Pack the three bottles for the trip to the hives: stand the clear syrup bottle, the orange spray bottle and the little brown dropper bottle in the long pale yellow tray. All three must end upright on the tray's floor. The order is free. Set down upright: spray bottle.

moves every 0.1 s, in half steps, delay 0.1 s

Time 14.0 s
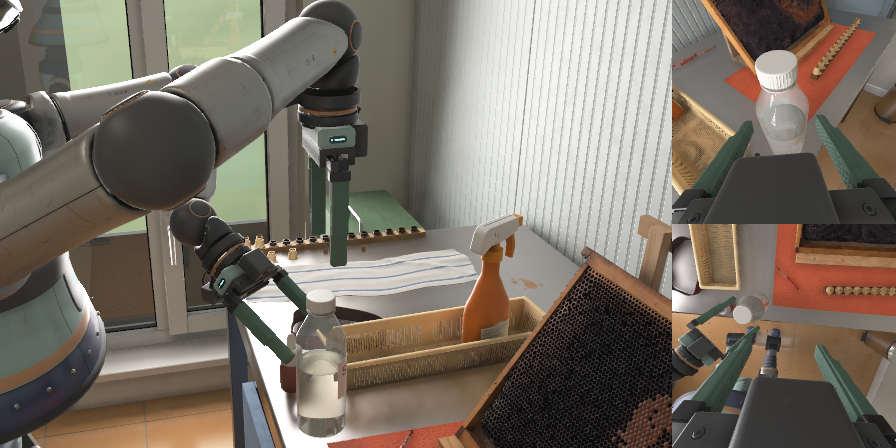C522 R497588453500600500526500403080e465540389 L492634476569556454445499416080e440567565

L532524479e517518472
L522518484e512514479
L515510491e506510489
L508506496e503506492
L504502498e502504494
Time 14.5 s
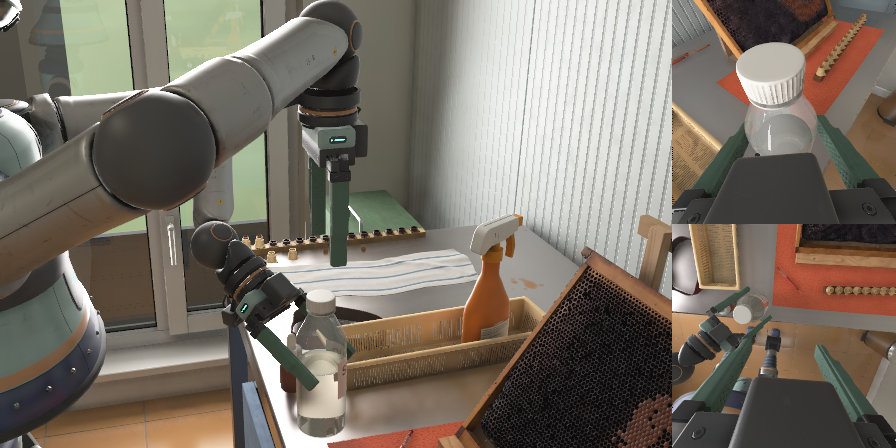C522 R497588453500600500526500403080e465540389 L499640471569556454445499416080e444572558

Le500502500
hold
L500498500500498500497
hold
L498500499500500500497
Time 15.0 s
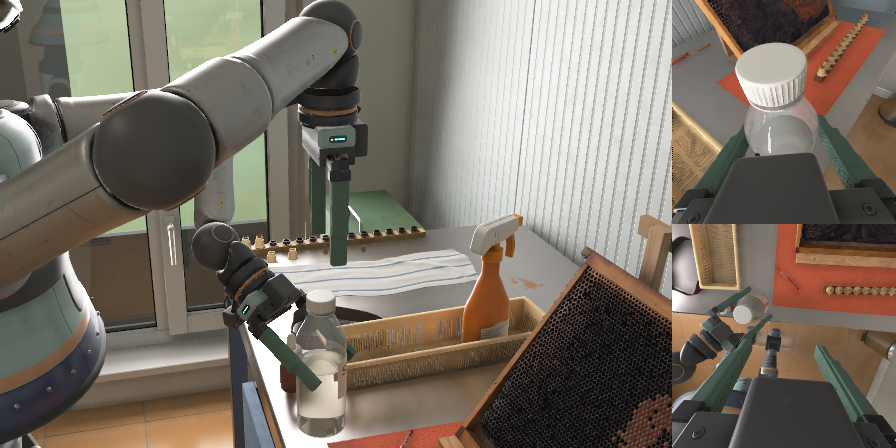C522 R497587453500600500526500403080e465540389 L499640471570556455446500416077e444572558

hold
L500500500500500500497
hold
L500500500500500500497
hold
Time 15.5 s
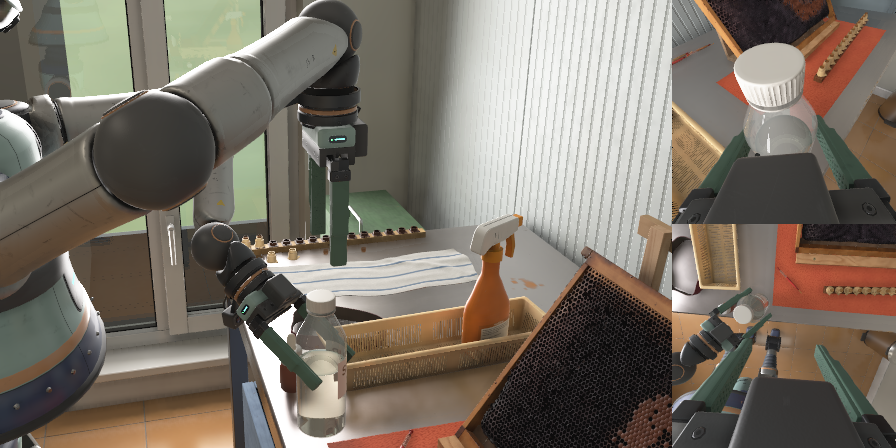C522 R497588453500600500526500403080e465540389 L499640471570556455446500416068e444572558

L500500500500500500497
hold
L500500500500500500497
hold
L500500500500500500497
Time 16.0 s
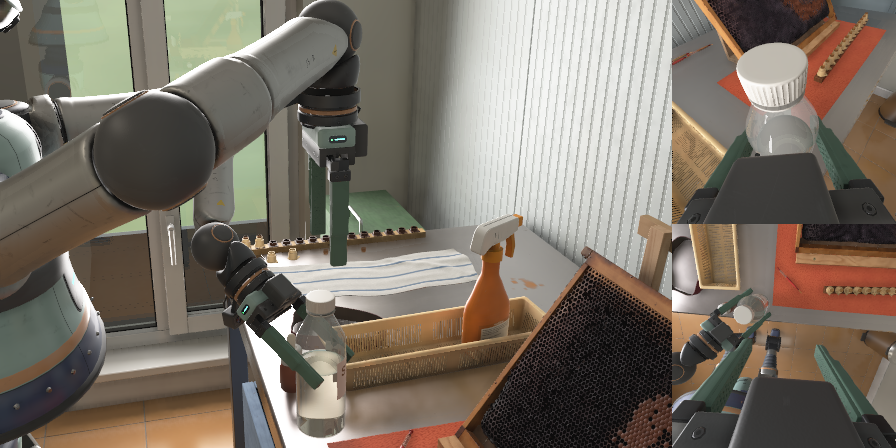C522 R497588453500600500526500403080e465540389 L499640471570556455446500416065e444572558

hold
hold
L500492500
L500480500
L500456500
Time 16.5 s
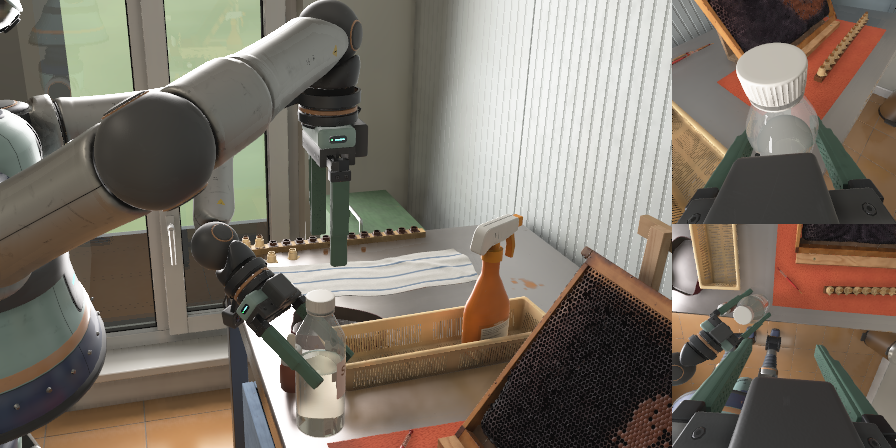C522 R497588453500600500526500403080e465540389 L499639471569556455446500416065e444572558

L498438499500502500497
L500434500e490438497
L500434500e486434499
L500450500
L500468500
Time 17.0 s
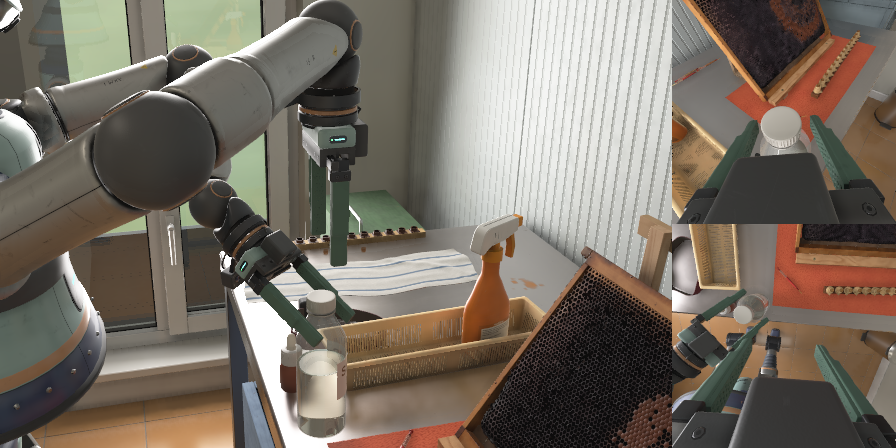C522 R497588453500600500526500403080e465540389 L499623471569556454445500416066e442558558

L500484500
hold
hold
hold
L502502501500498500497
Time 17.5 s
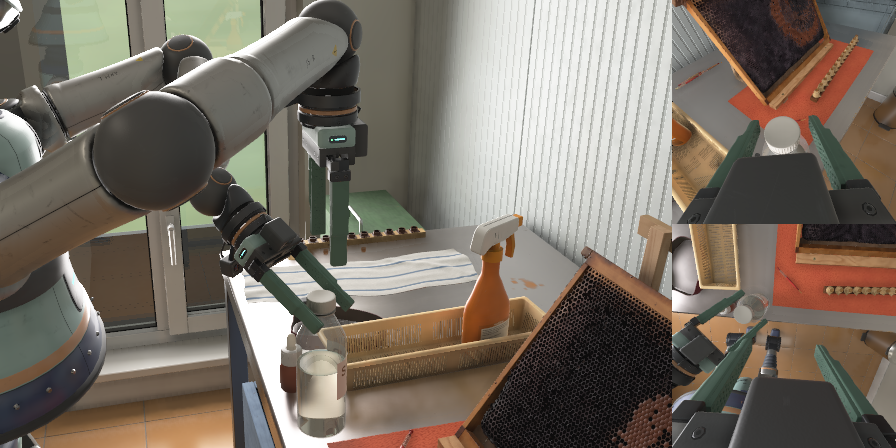C522 R497588453500600500526500403080e465540389 L499620471569556454445500416062e440554558

L502500501500498500518
L500500500
hold
hold
hold
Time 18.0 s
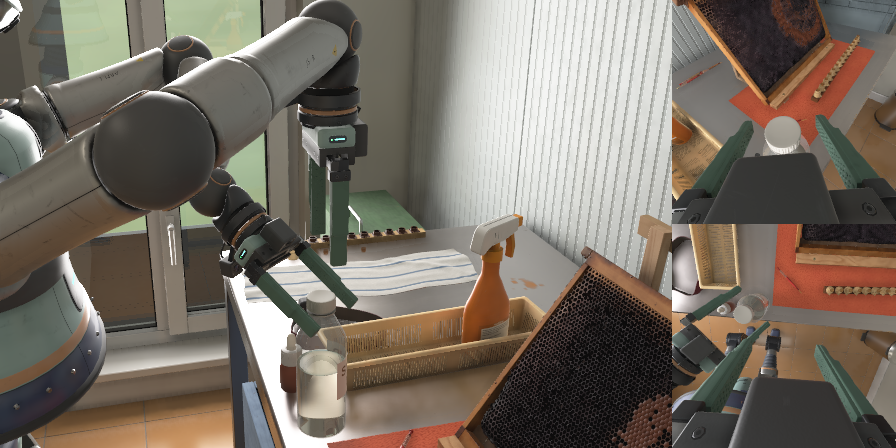C522 R497588453500600500526500403080e465540389 L499620471570556455446500416080e440554558

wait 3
L500506500
L499516502
L499532502500502500500
L499544502
L500556503e511546499
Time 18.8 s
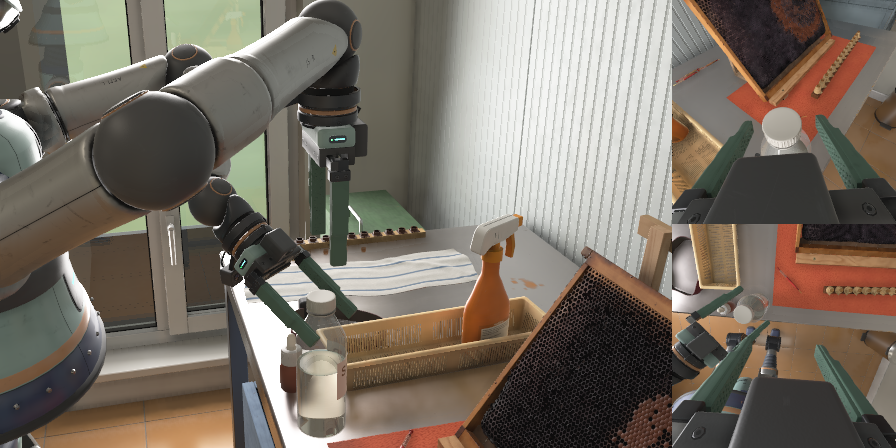C522 R497588453500600500526500403080e465540389 L499625471569556454445500416080e441558559

L500560503
L500554500
L500544500
L500528500
L500516500
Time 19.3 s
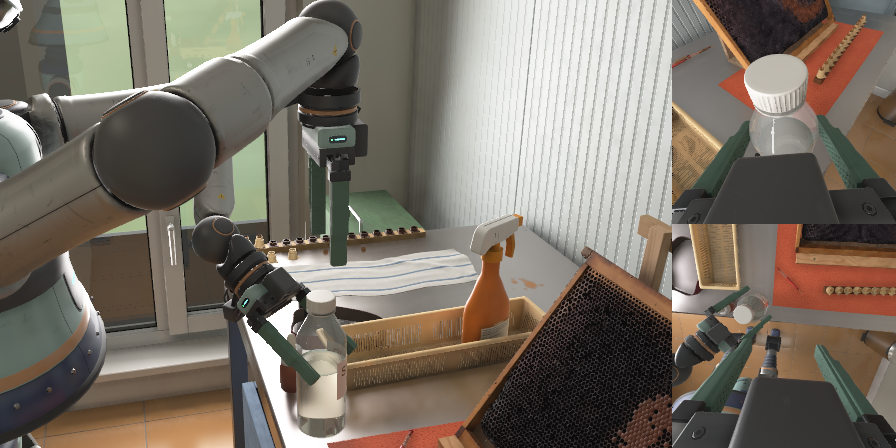C522 R497588453500600500526500403080e465540389 L499639471569556454445500416080e444571559

hold
hold
L500500500500500500497
hold
L500500500500500500497
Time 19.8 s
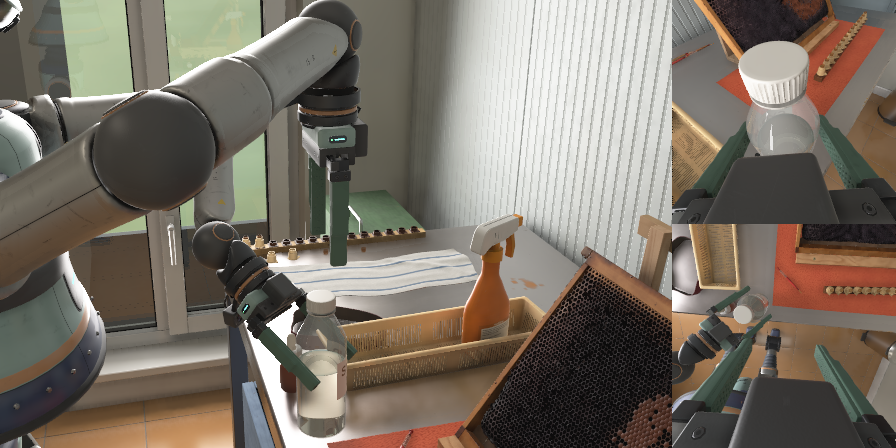C522 R497588453500600500526500403080e465540389 L499640471569556454445500416077e444573559

L500500500500500500497
hold
L500500500500500500497
hold
L500500500500500500497
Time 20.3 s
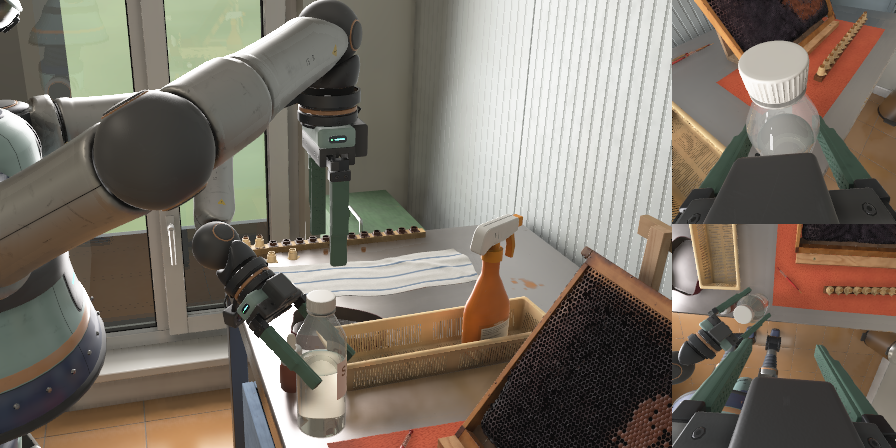C522 R497588453500600500526500403080e465540389 L499640471569556454445500416071e444573559

hold
L500500500500500500497
hold
L500500500500500500497
hold
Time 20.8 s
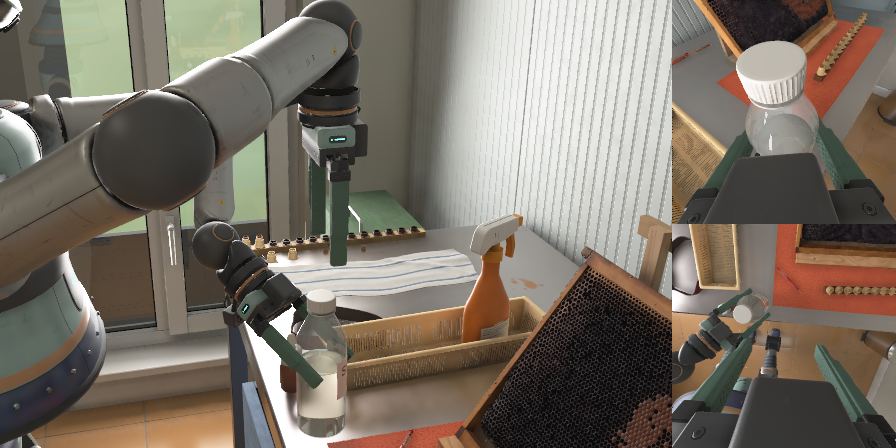C522 R497588453500600500526500403080e465540389 L499640471569556454445500416065e444573559

L500500500500500500497
hold
hold
L500490500
L500480500
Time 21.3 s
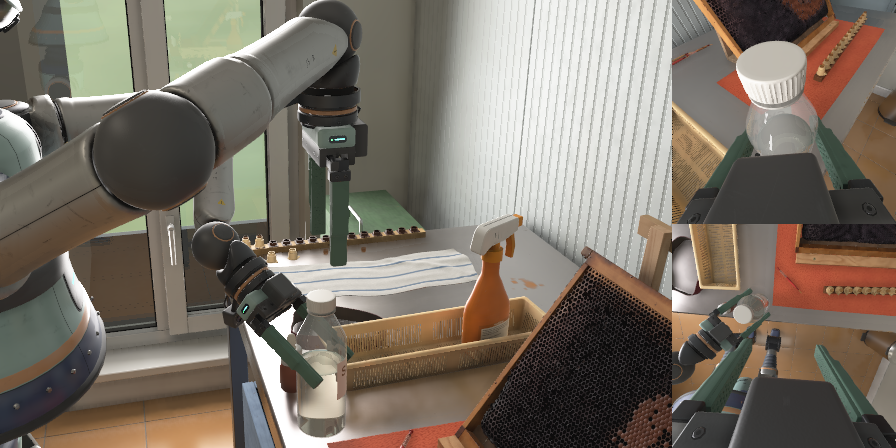C522 R497588453500600500526500403080e465540389 L499640471569556455445500416065e444573559

L500456500e496456499
L500438500
L500426500
L500428500
L500444500
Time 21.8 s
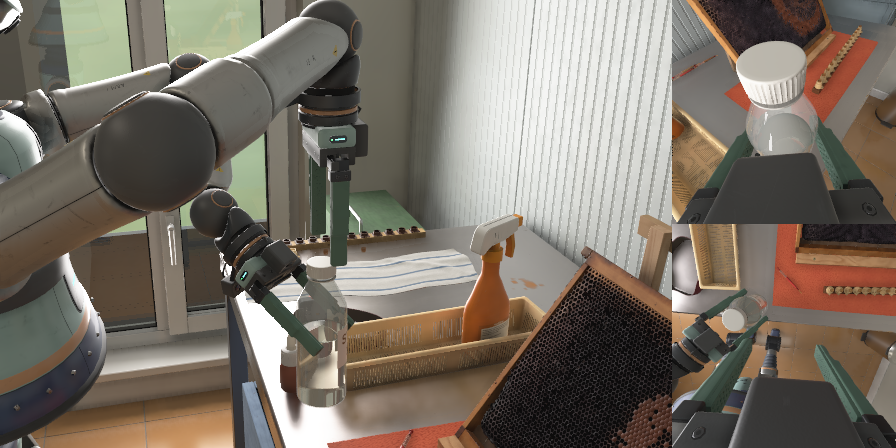C522 R497588453500600500526500403080e465540389 L499626472569556455445500416065e442561559

L498464499
hold
L500494500
hold
hold
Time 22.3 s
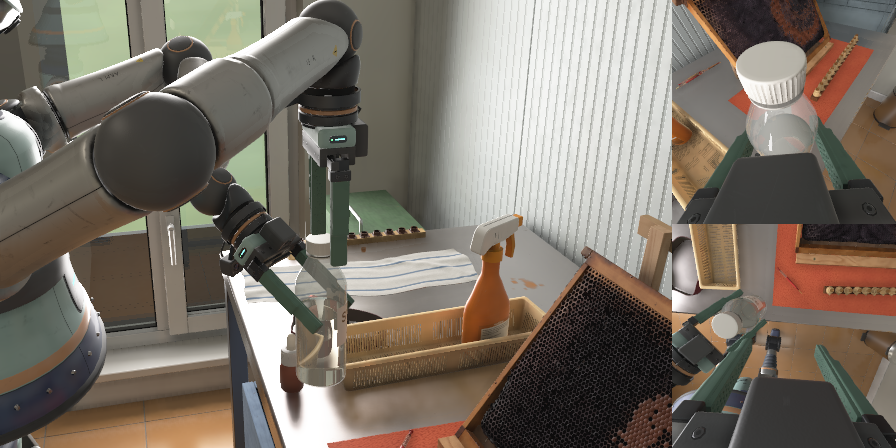C522 R497588453500600500526500403080e465540389 L499620471569556454445500416064e440555559

L507498508500496500500e500494497
L515500520500492500500e498494499
L528498532500488500500
L538498545500482500500
L553498562501474498500
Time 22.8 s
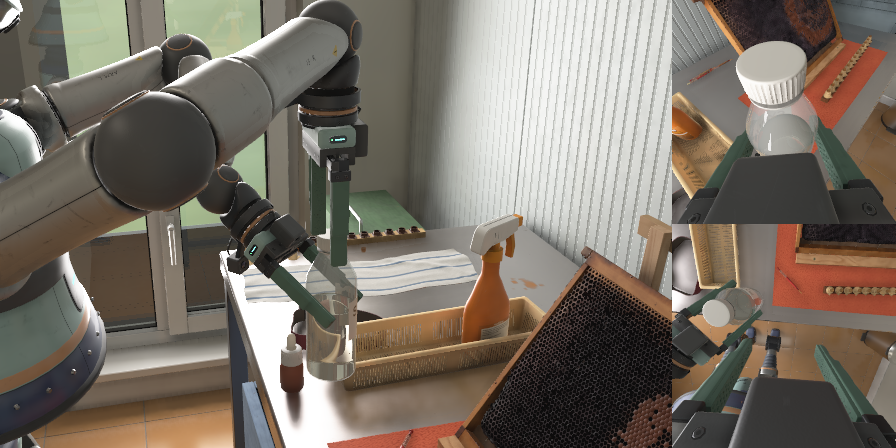C522 R497588453500600500526500403080e465540389 L504620477572556460451500413064e440554560

L562500574500470500500e498502506
L570498583500466500500e499498502
L571498584500466500500e501502498
L570500583500466500500e505506494
L567502580501466498500e509514492
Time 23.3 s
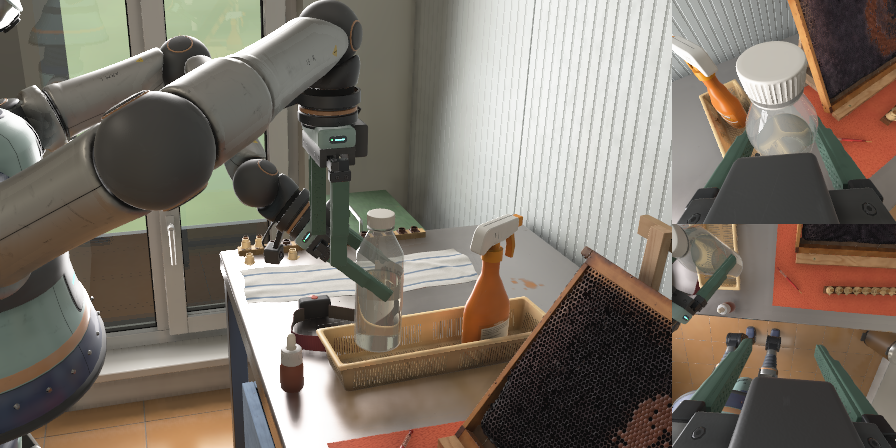C522 R497588453500600500526500403080e465540389 L522620498581556483479500402064e439555561

L559514571501470498500e511518489
L547526557498476499500e513522487
L533538539498484499500
L522550527500488500500
L509552515
